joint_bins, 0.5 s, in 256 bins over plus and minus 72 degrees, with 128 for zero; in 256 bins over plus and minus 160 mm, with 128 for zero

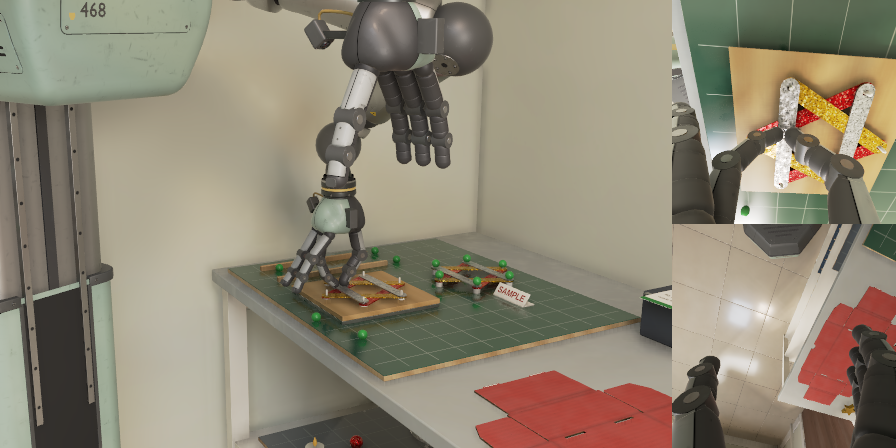R joints 120 11 -113 97 -69 27 85, 513 -21 357, 0 0 -100, 0 100 0, 126, tips 0 -75 145, 23 74 147, 0 74 147, -23 74 147. L joints 74 18 136 127 65 -37 11, 122 444 51, 0 0 -100, 43 90 1, 0, tips 0 10 145, 23 -91 139, 0 -8 147, -23 -91 137. Torso joints 880. Base. Camera 948 -688 487, -58 78 -24, 81 59 0

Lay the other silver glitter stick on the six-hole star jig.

128 128 128 128 128 128 128 255 128 128 128 128 128 128 128 128 128 128 128 128 128 128 128 128 128 128 128 25 128 136 129 128 122 124 128 118 130 128 119 121 128 128 128 128
